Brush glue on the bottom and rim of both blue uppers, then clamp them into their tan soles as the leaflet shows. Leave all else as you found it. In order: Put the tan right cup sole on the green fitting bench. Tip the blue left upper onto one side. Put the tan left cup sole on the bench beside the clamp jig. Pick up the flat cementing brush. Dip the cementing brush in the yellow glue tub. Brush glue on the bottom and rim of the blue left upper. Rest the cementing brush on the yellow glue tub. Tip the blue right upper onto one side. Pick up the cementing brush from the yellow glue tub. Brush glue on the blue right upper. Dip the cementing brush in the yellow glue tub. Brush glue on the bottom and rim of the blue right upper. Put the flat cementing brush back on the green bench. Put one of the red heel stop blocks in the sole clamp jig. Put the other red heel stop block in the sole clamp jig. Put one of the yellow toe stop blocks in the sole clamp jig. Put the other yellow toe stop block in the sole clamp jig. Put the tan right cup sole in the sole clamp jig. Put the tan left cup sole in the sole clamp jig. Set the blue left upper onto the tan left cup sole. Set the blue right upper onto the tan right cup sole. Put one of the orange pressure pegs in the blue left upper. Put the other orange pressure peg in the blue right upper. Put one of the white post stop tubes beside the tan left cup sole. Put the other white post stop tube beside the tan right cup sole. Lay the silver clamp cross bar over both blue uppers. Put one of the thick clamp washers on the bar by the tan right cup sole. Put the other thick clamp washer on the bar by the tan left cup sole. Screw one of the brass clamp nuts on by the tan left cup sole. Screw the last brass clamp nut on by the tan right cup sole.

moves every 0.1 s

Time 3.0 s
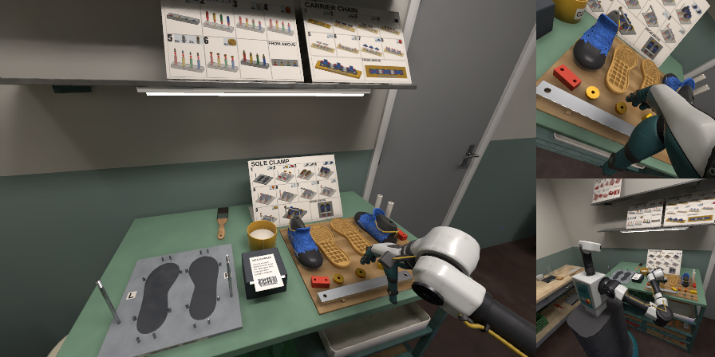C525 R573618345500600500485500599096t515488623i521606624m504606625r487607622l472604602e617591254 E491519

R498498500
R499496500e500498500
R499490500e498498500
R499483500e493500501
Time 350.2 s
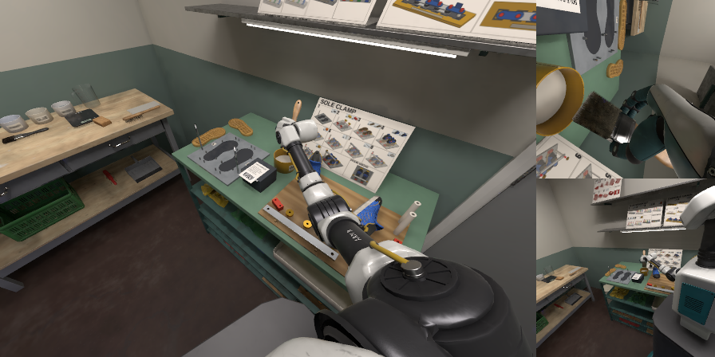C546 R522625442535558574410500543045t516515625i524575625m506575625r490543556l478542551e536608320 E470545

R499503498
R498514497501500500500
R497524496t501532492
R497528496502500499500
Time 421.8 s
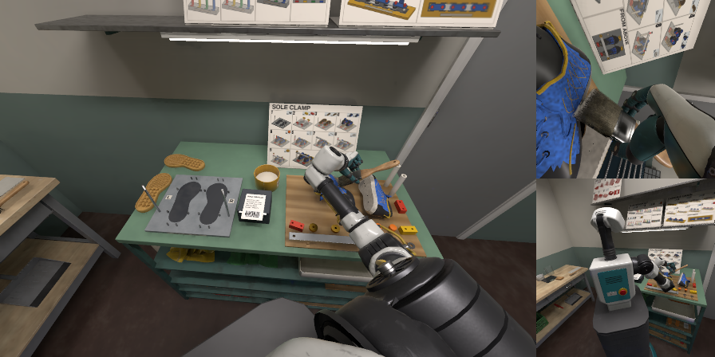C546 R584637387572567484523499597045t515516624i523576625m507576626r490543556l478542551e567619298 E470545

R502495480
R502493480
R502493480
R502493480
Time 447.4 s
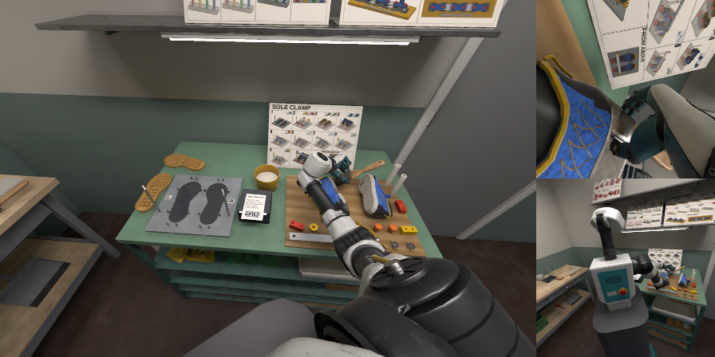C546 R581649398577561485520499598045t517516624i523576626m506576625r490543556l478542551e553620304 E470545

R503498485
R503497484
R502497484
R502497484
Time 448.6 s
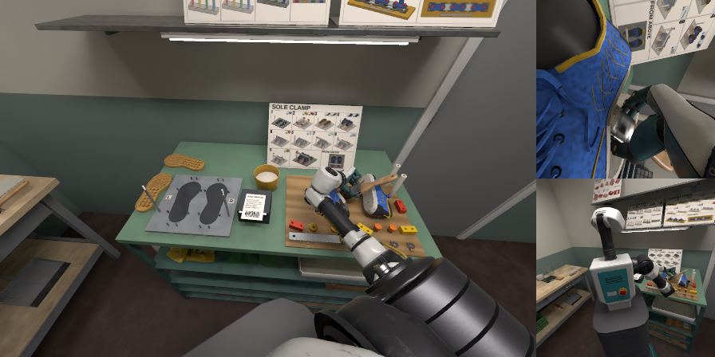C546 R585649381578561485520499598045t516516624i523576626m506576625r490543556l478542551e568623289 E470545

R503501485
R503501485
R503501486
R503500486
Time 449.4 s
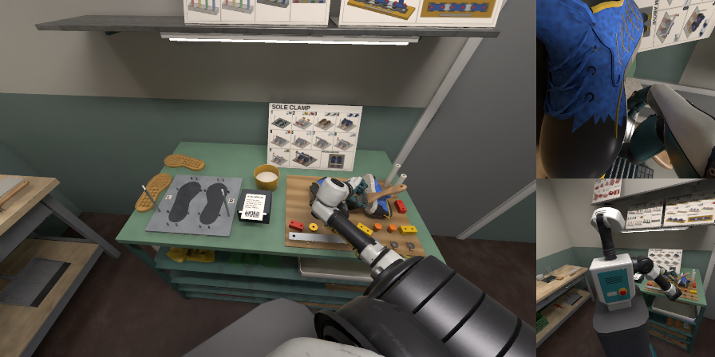C546 R587651369577561485520499598045t515516624i523576626m506576625r490543556l478542551e578621281 E470545

R500498486
R499498487
R497497488
R497496488
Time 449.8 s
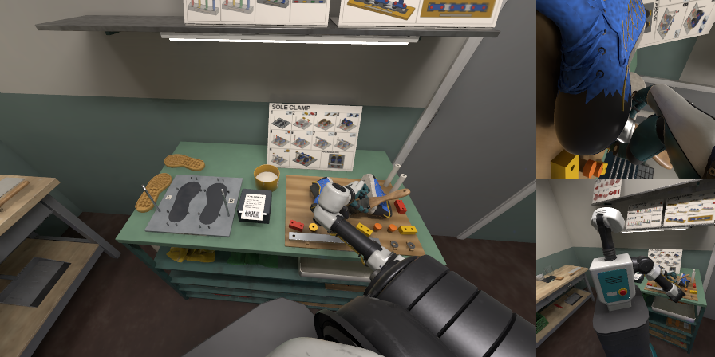C546 R587650364577561485520499598045t515516624i523576626m506576625r490543556l478542551e582619277 E470545

R496494489
R496492490
R495491491
R495490492
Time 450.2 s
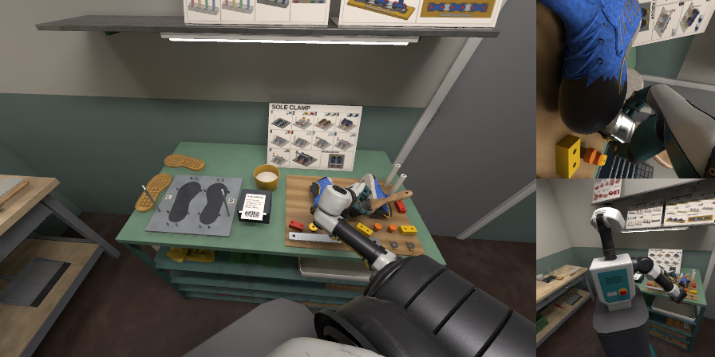C546 R586648360577561485520499598045t515516624i523576626m506576625r490543556l478542551e584618275 E470545

R495489493
R494488495
R494488497
R495487500
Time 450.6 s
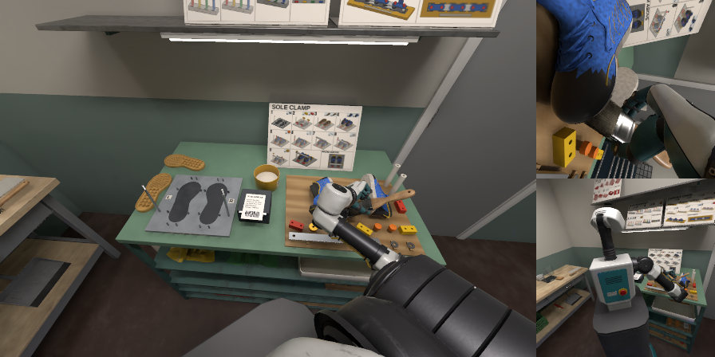C546 R584643358577561485520499598045t515516624i523576626m506576626r490543556l478542551e586617275 E470545

R495487502
R495487504
R496488505
R496488506
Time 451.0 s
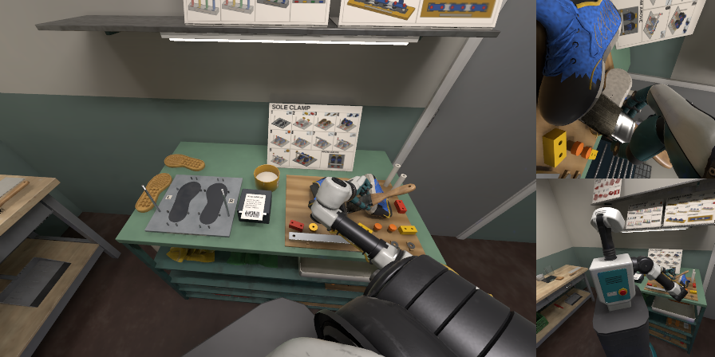C546 R583639360577561485520499598045t515516624i523576626m506576626r490543556l478542551e586616278 E470545

R496489507
R496490508
R496492510
R497493511
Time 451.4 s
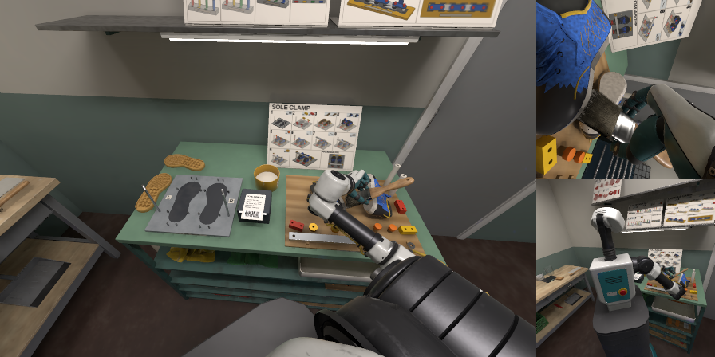C546 R582636363577561485520499598045t514516624i523576626m506576625r490543556l478542551e584617281 E470545

R500493512
R503493512
R511490509
R516486505
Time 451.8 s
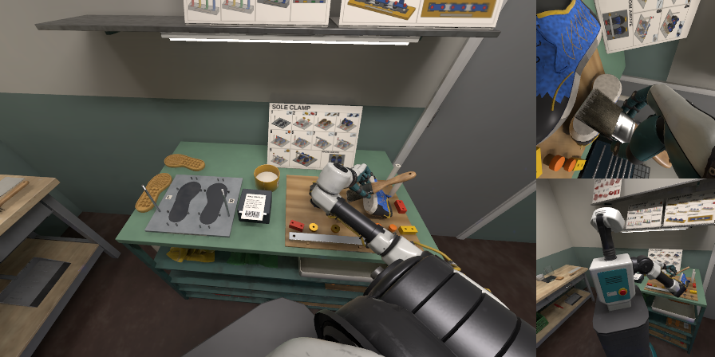C546 R586632368577561484520499598045t514516624i523576626m506576626r490543556l478542551e585614285 E470545

R512488502
hold
hold
hold
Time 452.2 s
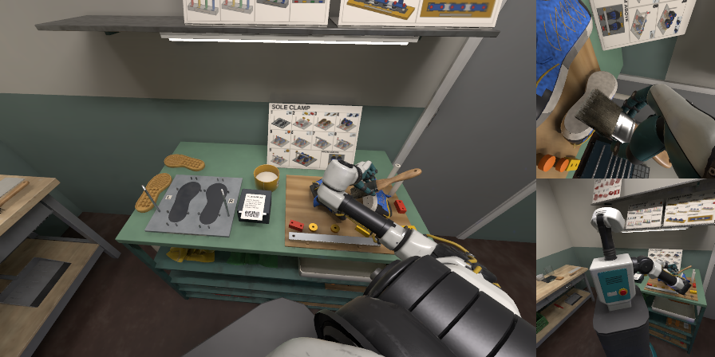C546 R587631368577562485520499598045t514516624i523576626m506576626r490543556l478542551e590608286 E470545

hold
hold
hold
R499499500
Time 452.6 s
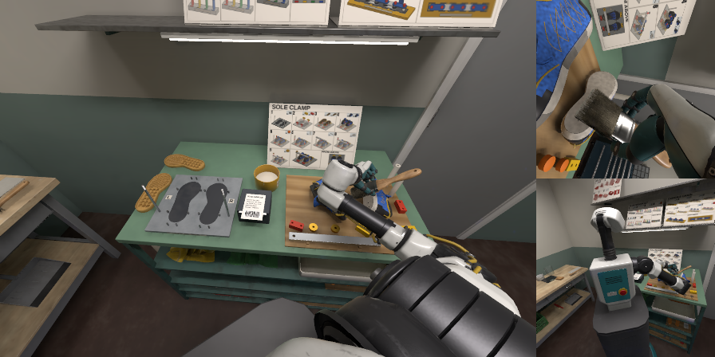C546 R587631368577562485520499598045t514516624i523576626m506576626r490543556l478542551e590608286 E470545

hold
R498499500
hold
hold
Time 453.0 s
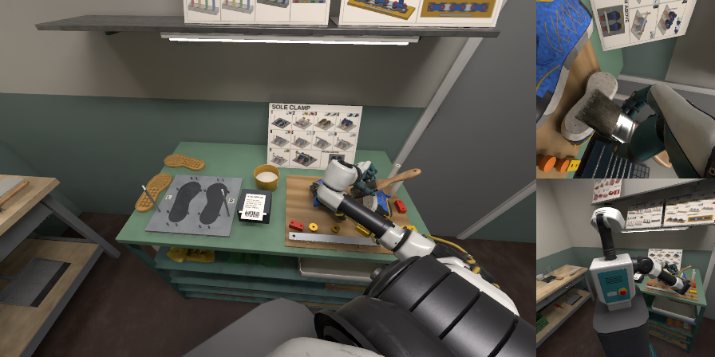C546 R587631368577561485520499598045t514516624i523576626m506576626r490543556l478542551e590608286 E470545

hold
R501500503496498500500
R503501507490496501500
R506503512484493502500
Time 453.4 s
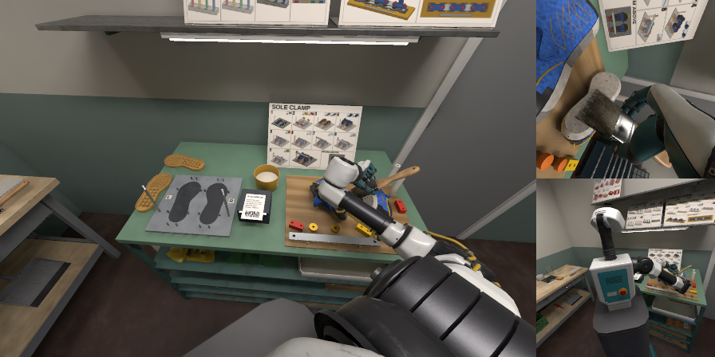C546 R589632370577561482516509598045t514516624i523576626m506576626r490543556l478542551e590607288 E470545

R507503516480490504500
R509504519476486506500
R510502519473482509500
R511500517473480512500
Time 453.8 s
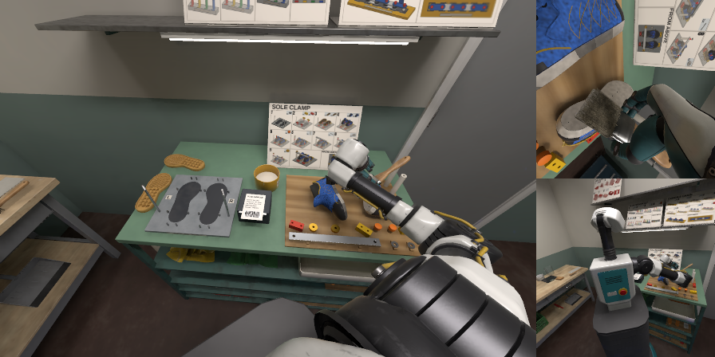C546 R593634377576560476493544590045t514516624i523576626m506576626r490543556l478542551e592599295 E470545

R513498515474479514500
R517495514475478517500
R521492513477478519500
R524490511482478520500
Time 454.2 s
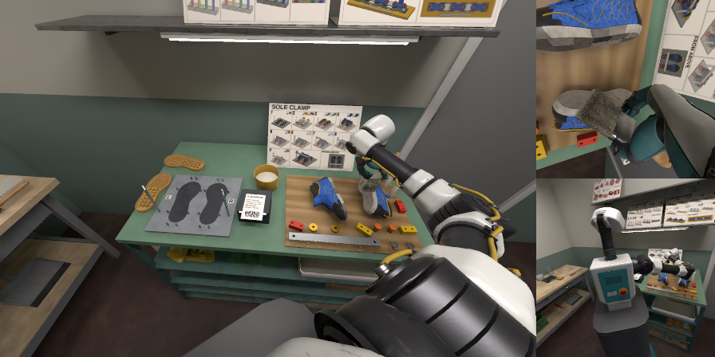C546 R601633383567570476455565562045t514516624i523576626m506576626r490543556l478542551e594587303 E470545

R526491508486478521500
R525490504490477521500
R523491500493477520500
R520492497497478519500t504531492i498484496m500485495
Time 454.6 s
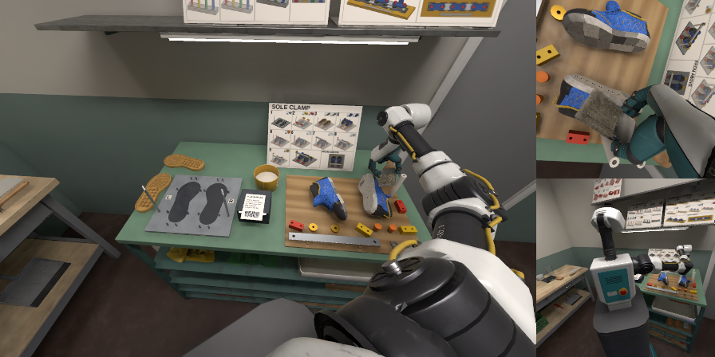C546 R611630385551585485422553533045t514516624i523576626m506576626r490543556l478542551e592581309 E470545

R516494494499480518500
R511496492501483514500
R506497492501488510500
R503497493501492506500
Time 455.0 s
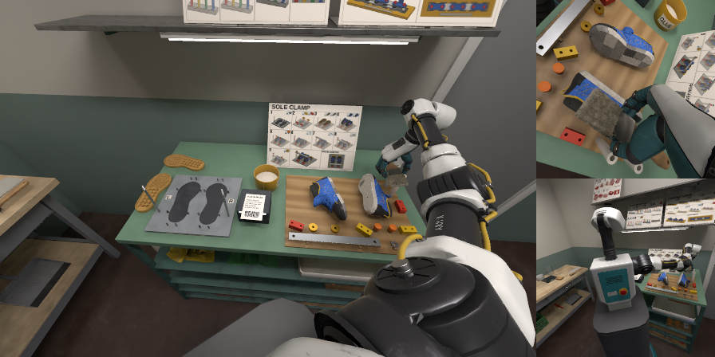C546 R615630384535593495408536515045t516516624i523576625m507576625r490543556l478542551e589578313 E470545

hold
R498497497500499501500
R498497497
hold
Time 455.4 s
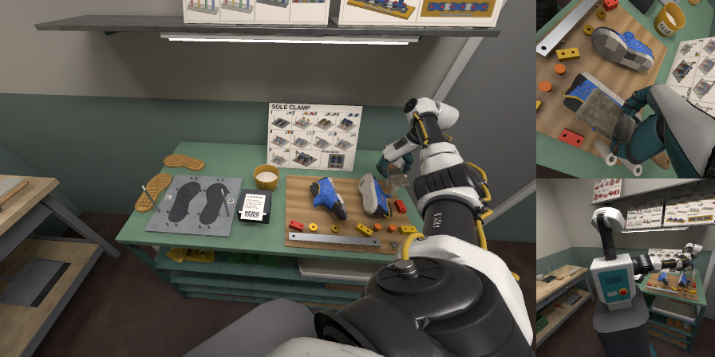C546 R615630384533594495407534513045t516516624i523576625m507576625r490543556l478542551e587577315 E470545

hold
hold
Rt501531492
R491498499499501500500
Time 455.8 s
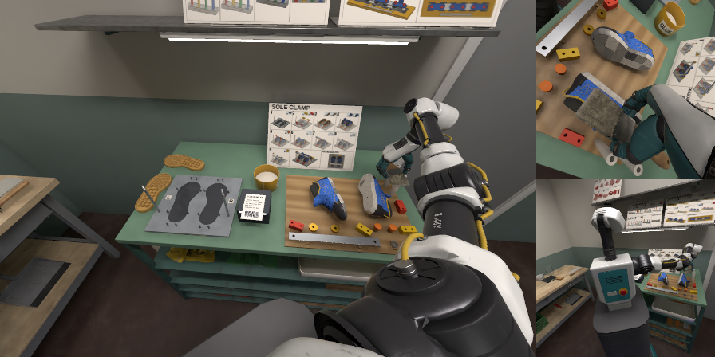C546 R615630384534594495407534513045t515516624i523576625m507576625r490543556l478542551e587577315 E470545

R478499504498503500500
R461500509497506499500
R446500513496508499500
R438500514496510499500
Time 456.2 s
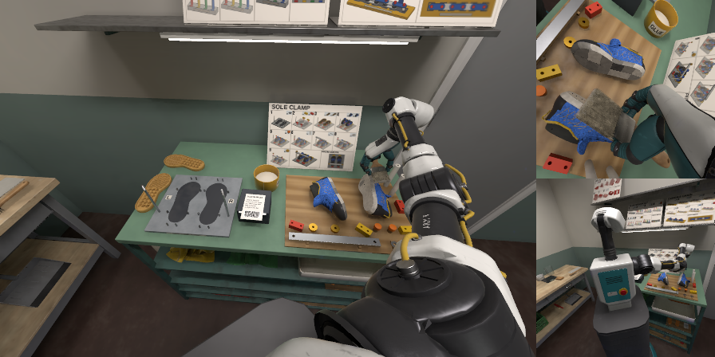C546 R598630389533593487409535520045t514516624i523576625m507576625r490543556l478542551e582582317 E470545

R434501515497511498500
R434503513499511498500
R435505511501511499500
R436508509502511500500
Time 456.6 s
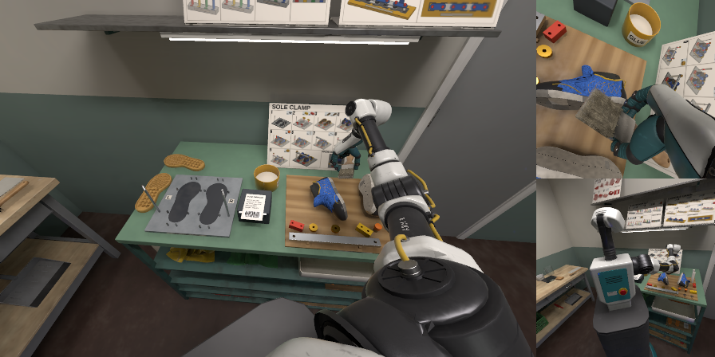C546 R572633394533592481414538534045t514516624i523576625m507576625r490543556l478542551e572591320 E470545

R437510508504511501500
R436510508507511502500
R437510508508510503500
R437510508509510505500
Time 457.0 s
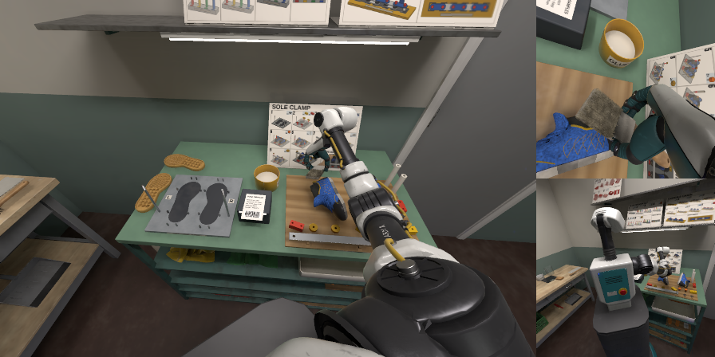C546 R545638399527595484419531550045t514516624i523576625m507576625r490543556l478542551e560601320 E470545

R436508509511510506500
R437504509512510506500
R436501508513510506500
R436498506513511505500
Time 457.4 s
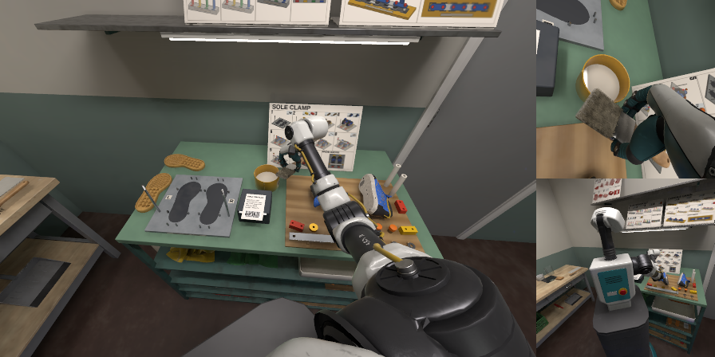C546 R518640404518598498426515566045t514516624i523576625m507576625r490543556l478542551e546610317 E470545

R436494503513512504500
R443490500511512503500
R454489497509510502500
R471491496506506501500
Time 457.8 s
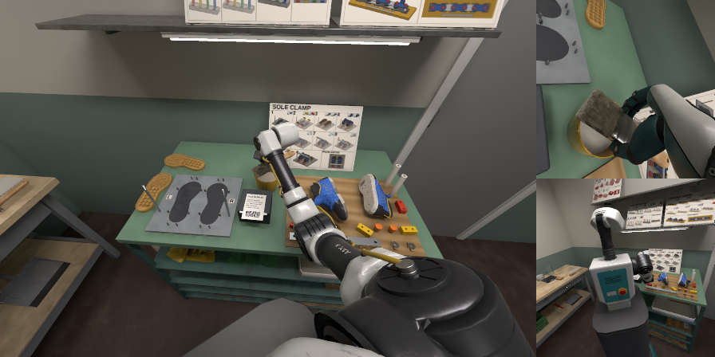C546 R497637404514599509437502578045t514516624i523576625m507576625r490543556l478542551e528617312 E470545

R487495497503503501500
R497498499
hold
hold
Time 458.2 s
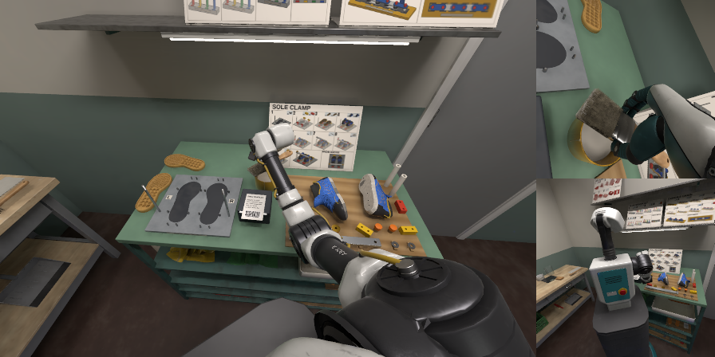C546 R495637404514599510438500579045t514516624i523576625m507576625r490543556l478542551e525617311 E470545

Rt504531492
hold
R500497498
R500497497
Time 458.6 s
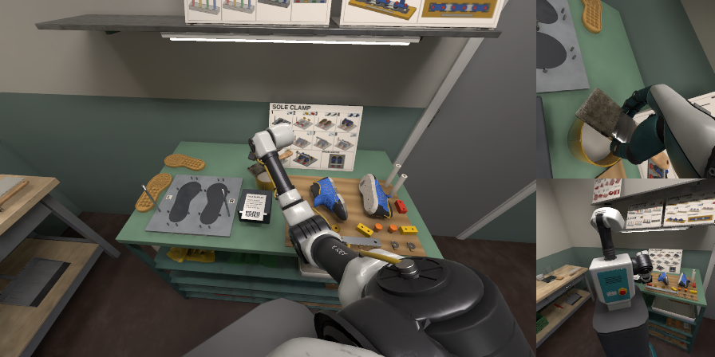C546 R495637404514599510438500579045t516516624i523576625m507576625r490543556l478542551e525617311 E470545

hold
hold
hold
R500506498
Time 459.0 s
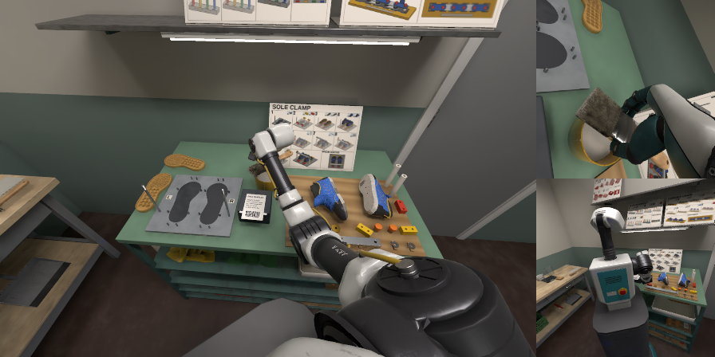C546 R495637404514599510438500579045t516516624i523576625m507576625r490543556l478542551e525617311 E470545

R500514498501500500500
R501519498t501531492i499484497
R501516499
R500509499
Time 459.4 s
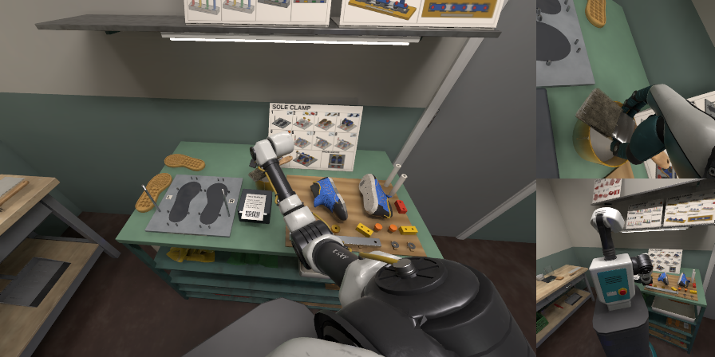C546 R495645404514598511438500579045t515516624i523576625m507576625r490543556l478542551e526620308 E470545

hold
R499498498
hold
hold
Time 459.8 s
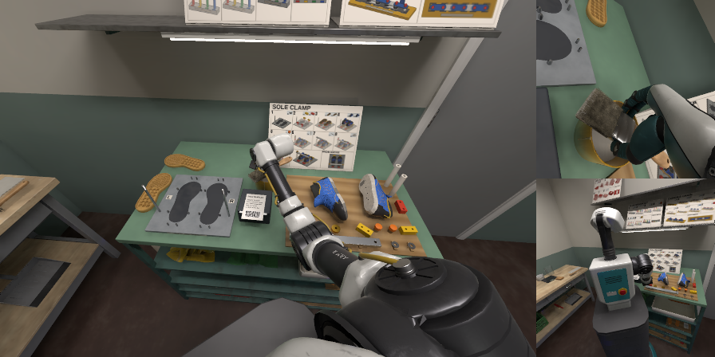C546 R495645404514598511438500579045t515516624i523576625m507576625r490543556l478542551e526620308 E470545

R500499499
R500501499
R500502499
R500502499
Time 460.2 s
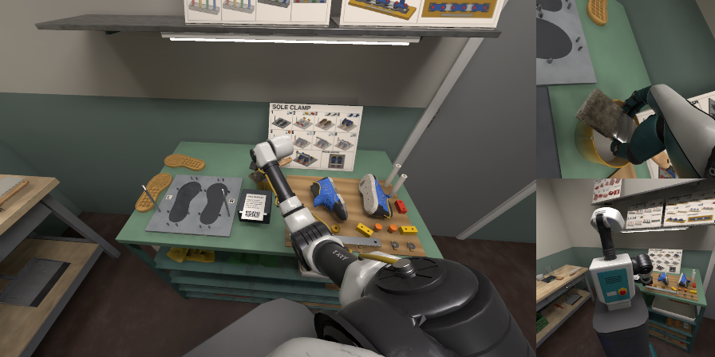C546 R495646404514598511438500579045t515516624i523576625m507576625r490543556l478542551e526620308 E470545

R499502498
R499503498
hold
R500500499
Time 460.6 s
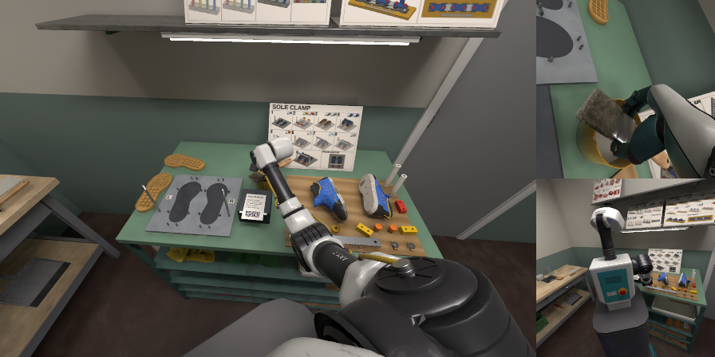C546 R495648404514598511438500579045t515516624i523576625m507576625r490543556l478542551e526620307 E470545

R500498499
hold
hold
hold
